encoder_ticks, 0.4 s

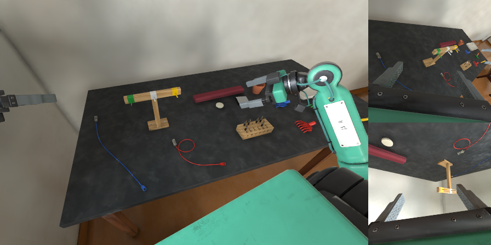R joints -12 52 45 127 -88 81 -28, 452 -446 247, 67 48 -57, -64 75 -13, 110. L joints 45 34 -13 115 -99 82 12, 599 167 322, 43 -78 -46, -71 -60 36, 110. Torso joints 573. Camera 126 -36 585, 63 -30 -72, -43 -90 0
1907,2642,2561,3495,1044,2964,1734,110,2561,2434,1903,3354,919,2977,2181,110,573

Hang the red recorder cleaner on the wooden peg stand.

1736,2608,2478,3525,1084,2901,1542,110,2561,2434,1903,3354,919,2977,2181,110,573
